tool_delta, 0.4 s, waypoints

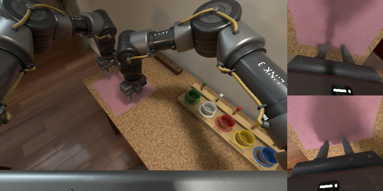R -43 560 372, 0 100 0, 77 0 63, 42. L -167 561 523, -1 100 0, -78 -1 -63, 42. Base. Head 0 56. Camera 1440, 0 83 56, 100 0 0

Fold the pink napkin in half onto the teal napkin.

R500500515 L501500515500500500500 B500500500 E500500
